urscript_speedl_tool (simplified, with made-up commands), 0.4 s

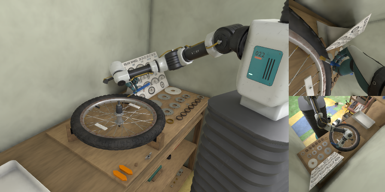R -32 541 1147, 57 82 -1, 0 1 100, 8, tips 14 33 124, 24 56 125, 6 57 125, -10 42 56, -22 42 51. Base. Camera 1477, 2 45 89, 100 -4 0

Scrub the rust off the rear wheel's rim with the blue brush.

speedl(in_tool([0.138, 0.032, -0.098, -0.41, -0.01, -0.60]), a=5)
rq_move(255)
set_thumb([0.003, -0.002, 0.000])
set_index([0.000, 0.000, 0.000])
set_middle([0.000, 0.000, 0.000])
set_ring([0.000, 0.000, 0.000])
set_little([0.000, 0.000, 0.000])
set_base([0.000, 0.000, 0.000])
